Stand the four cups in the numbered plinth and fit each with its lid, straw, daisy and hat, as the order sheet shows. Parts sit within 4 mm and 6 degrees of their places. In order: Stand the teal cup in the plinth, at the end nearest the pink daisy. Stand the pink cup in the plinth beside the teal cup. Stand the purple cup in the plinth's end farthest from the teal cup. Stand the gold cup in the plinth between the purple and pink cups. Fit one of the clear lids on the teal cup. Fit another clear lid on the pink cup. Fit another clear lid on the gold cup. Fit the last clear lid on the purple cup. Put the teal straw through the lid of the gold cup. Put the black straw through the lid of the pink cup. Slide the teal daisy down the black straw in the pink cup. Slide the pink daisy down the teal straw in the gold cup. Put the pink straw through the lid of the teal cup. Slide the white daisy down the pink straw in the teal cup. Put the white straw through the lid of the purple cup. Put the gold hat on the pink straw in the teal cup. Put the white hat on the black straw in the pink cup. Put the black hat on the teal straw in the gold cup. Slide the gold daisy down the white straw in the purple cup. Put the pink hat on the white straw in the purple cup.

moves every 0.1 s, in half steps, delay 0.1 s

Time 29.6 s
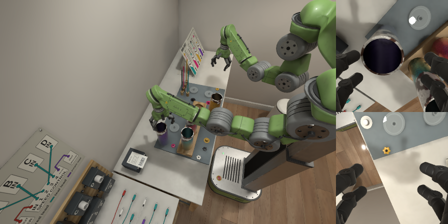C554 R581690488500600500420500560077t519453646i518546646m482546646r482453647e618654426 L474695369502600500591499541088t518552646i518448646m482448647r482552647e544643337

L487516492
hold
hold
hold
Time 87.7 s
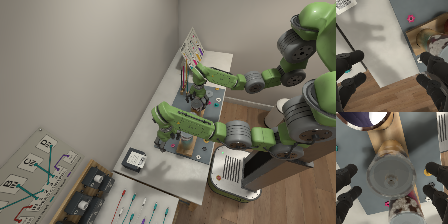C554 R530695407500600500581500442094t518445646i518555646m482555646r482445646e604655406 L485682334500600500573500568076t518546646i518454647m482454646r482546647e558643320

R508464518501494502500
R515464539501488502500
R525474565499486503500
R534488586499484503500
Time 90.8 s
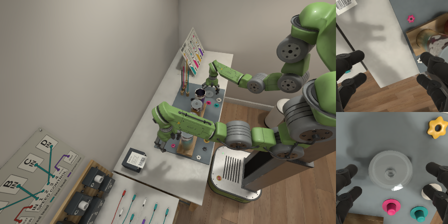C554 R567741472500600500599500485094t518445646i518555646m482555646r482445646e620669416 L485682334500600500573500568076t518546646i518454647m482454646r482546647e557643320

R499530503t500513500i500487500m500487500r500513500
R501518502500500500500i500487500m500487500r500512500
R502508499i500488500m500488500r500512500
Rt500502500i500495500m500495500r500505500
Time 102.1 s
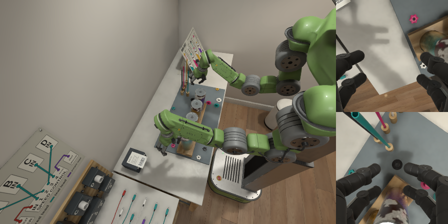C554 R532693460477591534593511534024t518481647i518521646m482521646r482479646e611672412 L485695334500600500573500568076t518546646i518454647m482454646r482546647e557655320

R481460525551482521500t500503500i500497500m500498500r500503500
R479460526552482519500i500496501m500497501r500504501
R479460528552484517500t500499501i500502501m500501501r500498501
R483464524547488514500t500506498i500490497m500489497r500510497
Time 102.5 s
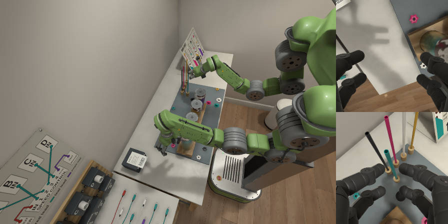C554 R527685465461573557587509548018t518484646i518517646m482518646r482482646e616677409 L485695334500600500573500568076t518546646i518454647m482454646r482546647e557655320

R487474517540490512500t500500501i500499500m500498500r500501500
R493484511530494507500t500505499i500492498m500493498r500508498
R499494504518496505500t500497501i500504502m500503502r500497502
R503498501509498503500m500503501
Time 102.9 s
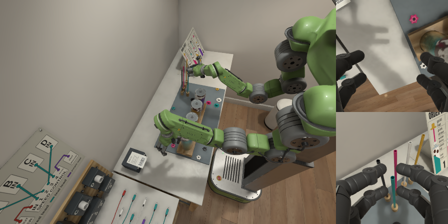C554 R524679469451551571583501556012t518486646i518513645m482514645r482486645e621682407 L485695334500600500573500568076t518546646i518454647m482454646r482546647e557656320

R502500499
hold
Rr500499500
hold
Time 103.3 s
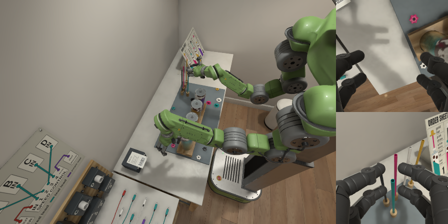C554 R524679470450547573582500557017t518483646i518516647m482517646r482484647e622683407 L485695334500600500573500568076t518546646i518454647m482454646r482546647e557655320

hold
hold
R504500501
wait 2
R503498501
hold
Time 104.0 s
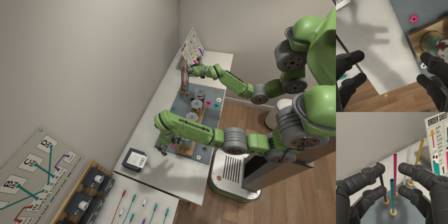C554 R524679470450547573582500557017t518483646i518516647m482517646r482484647e623683407 L485695334500600500573500568076t518546646i518454647m482454646r482546647e557656320

R501500502
R499506504
R498518507
R498536507
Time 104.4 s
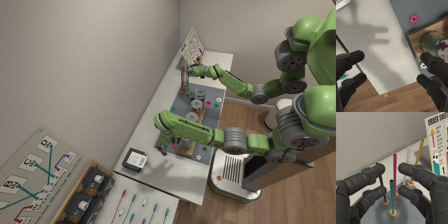C554 R523681471450547573582500557017t518483646i518517647m482517646r482484647e622683407 L485695334500600500573500568076t518546646i518454647m482454646r482546647e557656320

R499546504
R503548501
R502538499
R502526499
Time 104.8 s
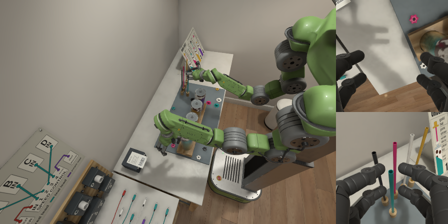C554 R523690472450547573582500557017t518483646i518517647m482517646r482484647e625685406 L485695334500600500573500568076t518546646i518454647m482454646r482546647e557656320

R502514499
hold
hold
hold
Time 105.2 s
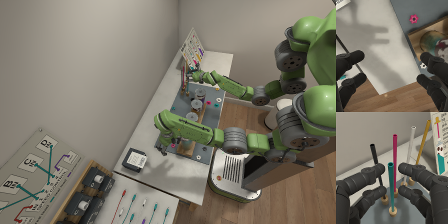C554 R523692471450547573582500557017t518483646i518517647m482517646r482484647e625686406 L485695334500600500573500568076t518546646i518454647m482454646r482546647e557656320

Rt500504500i500495500m500496500r500505500
Rt500505500
Ri500494500m500496500r500505500
Rt500505500i500494500m500495500r500505500
Rt500505500i500494500r500505500
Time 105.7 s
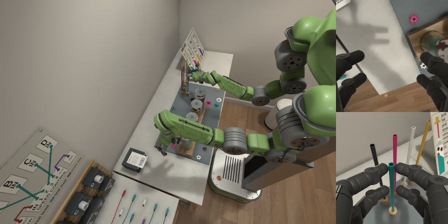C554 R523692471450547573582500557007t518488646i518512647m482513646r482488647e625686406 L485695334500600500573500568076t518546646i518454647m482454646r482546647e557656320

Rt501500500i500499500m500495500r500505500
Rt500499500i500499499m500495500r500505500
Rm500495500
Rt500503499i500495498m500499499r500502499
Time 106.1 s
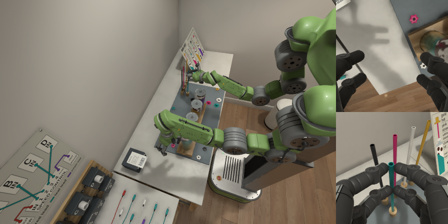C554 R523692471450547573582500557006t519488647i518511647m482508647r482494647e625686406 L485695334500600500573500568076t518546646i518454647m482454646r482546647e557656320

Rt500507498i500491497m500494497r500507497
Rt500510496i500486495m500490495r500512494
Rm500489495
Rt500509496i500486494
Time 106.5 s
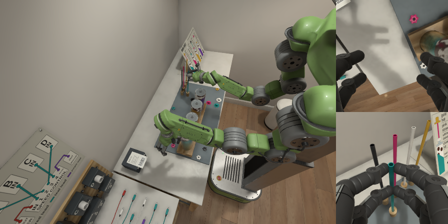C554 R523692471450547573582500557003t519490647i518509647m482507646r482495646e625686406 L485695334500600500573500568076t518546646i518454647m482454646r482546647e557656320

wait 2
R502490499
R502476499
R502454499
R504438499
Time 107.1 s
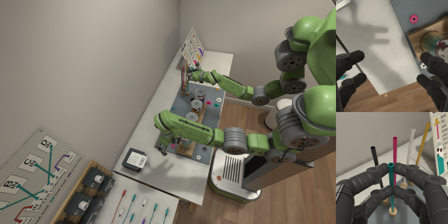C554 R523690471450547573582500557003t519490647i518509647m482507646r482495646e625685406 L485695334500600500573500568076t518546646i518454647m482454646r482546647e557656320

R503428495500498500500
R504428486500494500500
R504426465500490500500
R505422444500488500500
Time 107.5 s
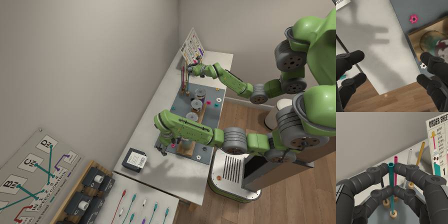C554 R523674469448547571581500559003t519490647i518509647m482507646r482495646e621681407 L485695334500600500573500568076t518546646i518454647m482454646r482546647e557656320

R506424429500486500500
R506426420500486500500
R503428417500486500500
R501428418500486500500
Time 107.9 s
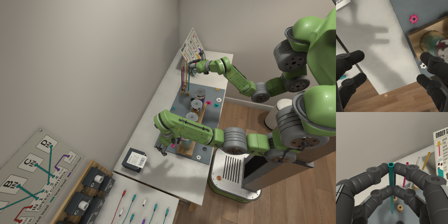C554 R524661456442547566575500566003t519490647i518509647m482507646r482495646e621678406 L485695334500600500573500568076t518546646i518454647m482454646r482546647e557655320

R503430417498484501500
R503430417498482501500
R506432414500482500500
R512434412500482500500e473476481
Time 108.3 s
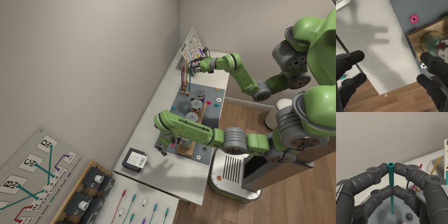C554 R524646439435547559567500574003t519490647i518509647m482507646r482495646e618672404 L485695334500600500573500568076t518546646i518454647m482454646r482546647e557656320

R517442410500484500500e465488477 Le498500501
R519450410500484500500e470488472
R519468416500488500500e481492473 Le498496501
R519486429498492501500e497494478
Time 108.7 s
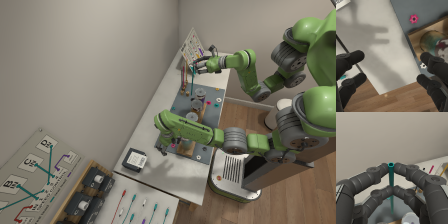C554 R526634420428547551558500582003t519490647i518509647m482507646r482495646e613668400 L485695334500600500573500568076t518546646i518454647m482454646r482546647e557656320

R515498449498494501500e504496486
R511504469e506498492
R506504487e503500495
R503502497e499498498
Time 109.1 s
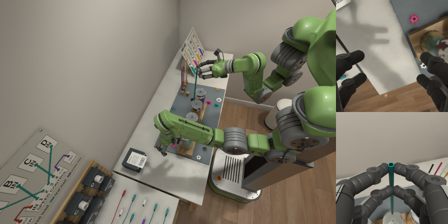C554 R529632408426547548554500584003t519490647i518509647m482507646r482495646e614668397 L485695334500600500573500568076t518546646i518454647m482454646r482546647e557655320

Re497498499
hold
hold
R511500496
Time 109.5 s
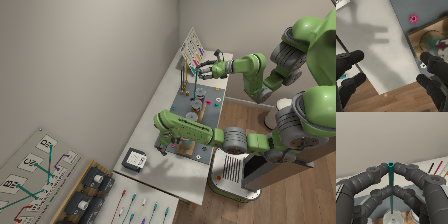C554 R529633408426547548554500584003t519490647i518509647m482507646r482495646e613668396 L485695334500600500573500568076t518546646i518454647m482454646r482546647e557655320

R521502493
R523504493t500509496i499487494
R519506494
R513506496
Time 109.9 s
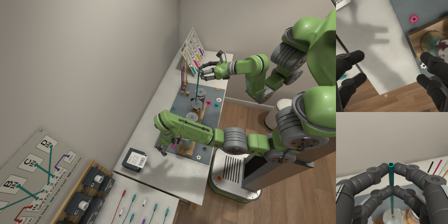C554 R532633407425547548554501584003t519490647i518509647m482507646r482495646e616668397 L485695334500600500573500568076t518546646i518454647m482454646r482546647e558655320

R508506499
R504504501
R502504499
R502506499
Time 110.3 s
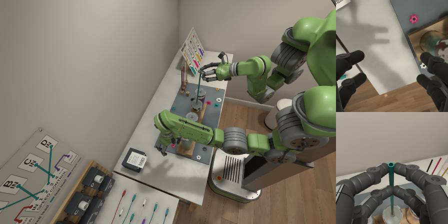C554 R533634406425547548554501584003t519490647i518509647m482507646r482495646e617669397 L485695334500600500573500568076t518546646i518454647m482454646r482546647e557655320

R502508499
hold
Ri499487495
hold
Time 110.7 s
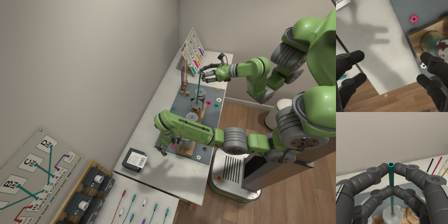C554 R533636406425547548554501584003t519490647i518509647m482507646r482495646e618670398 L485695334500600500573500568076t518546646i518454647m482454646r482546647e557655320

hold
R504510499501500497500i499487494
R502526499
R501550497i499487494
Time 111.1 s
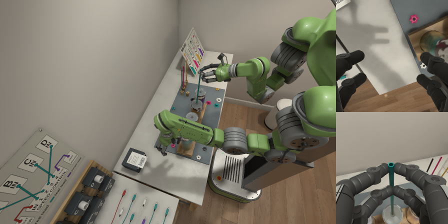C554 R533637406426547548554500584003t519490647i518509647m482507646r482495646e618670398 L485695334500600500573500568076t518546646i518454647m482454646r482546647e557655320

R499570498i499487494
R499592498502500499500i499487494
R502604499i499487494
R502610499i499487495
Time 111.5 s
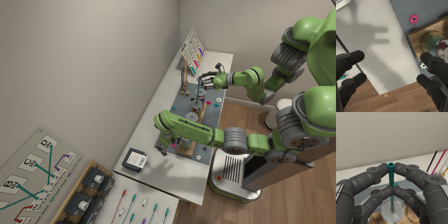C554 R532651406426547548554499584003t519490647i518509647m482507646r482495646e624678401 L485695334500600500573500568076t518546646i518454647m482454646r482546647e557655320

R502608499i499487495
R502602499i499487495
R504588499i499487494
R504568499i499487494
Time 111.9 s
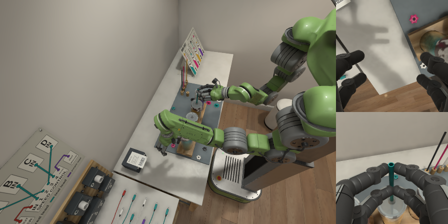C554 R532673406426547549554498584003t518490647i518509647m482507646r482495646e635686407 L485695334500600500573500568076t518546646i518454647m482454646r482546647e557655320

R504552499i498487494
R503532501i498487494
R503518501i498487494
Ri498487494
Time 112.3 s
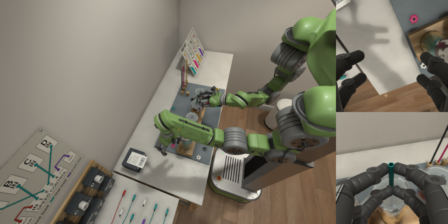C554 R533685406426547549554498584003t519490647i518509647m482507646r482495646e640688410 L485695334500600500573500568076t518546646i518454647m482454646r482546647e557655320

Ri498487494
R502498499i498487494
Ri498487494
Ri498487494
Ri498487494
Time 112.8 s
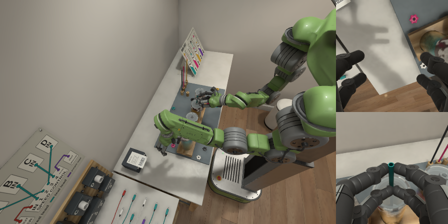C554 R533686406426547548554498584003t519490647i518509647m482507646r482495646e640688410 L485695334500600500573500568076t518546646i518454647m482454646r482546647e557655320

Rt500505498i499493497m500495497r500506497
Rt500499500i500499500m500499500r500501500
R502500499i500501500m500501500r500499500
Rt500498500i500501500m500501500r500498500
Rt500498500i500502500m500502500r500498500
